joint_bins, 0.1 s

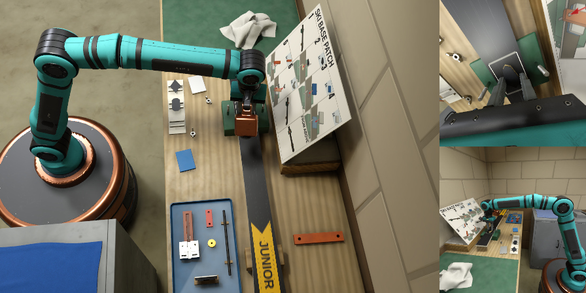R joints 42 18 80 0 82 94, 637 -527 84, 0 0 -100, 69 -72 0, 30. Base. Camera 98 -1034 1247, 29 35 -89, 77 -64 0

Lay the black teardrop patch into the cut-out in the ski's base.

128 128 129 128 127 128 64 128 128 128
